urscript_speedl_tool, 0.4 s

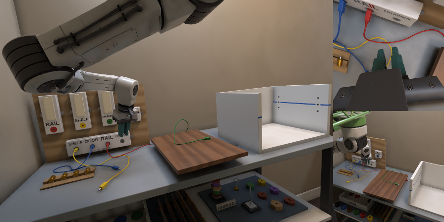R -220 186 724, -29 91 31, 71 -2 71, 16. Base. Camera 305, -1 14 99, 100 10 0

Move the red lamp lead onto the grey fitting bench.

speedl(in_tool([-0.093, 0.194, -0.028, 0.44, -0.11, -1.05]), a=5)
rq_move(212)
set_base([0.000, 0.000, 0.000])
